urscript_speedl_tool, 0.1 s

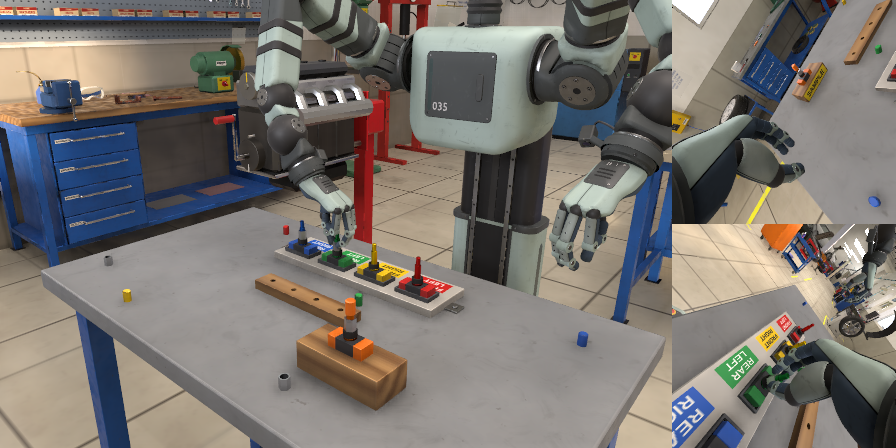R -1 350 895, 1 100 0, 77 -1 -64, 7, tips 12 30 104, 20 51 105, 5 50 105, -8 34 51. L 288 258 604, 0 100 1, 84 -1 54, 22, tips 12 -22 105, 20 -56 105, 5 -56 105, -9 -34 55. Base. Camera 411, 0 34 94, 100 0 0

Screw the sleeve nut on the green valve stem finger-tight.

speedl(in_tool([0.005, 0.004, 0.005, -0.02, 0.02, 1.91]), a=5) # right
rq_move(255) # right
set_thumb([0.000, 0.000, 0.000]) # right
set_index([0.000, 0.000, 0.000]) # right
set_middle([0.001, -0.011, -0.003]) # right
set_ring([0.000, 0.000, -0.012]) # right
speedl(in_tool([0.000, 0.000, 0.000, 0.00, 0.00, 0.00]), a=5) # left
rq_move(187) # left
set_thumb([0.000, 0.000, 0.000]) # left
set_index([0.000, 0.000, 0.000]) # left
set_middle([0.000, 0.000, 0.000]) # left
set_ring([0.000, 0.000, 0.000]) # left
set_base([0.000, 0.000, 0.00])
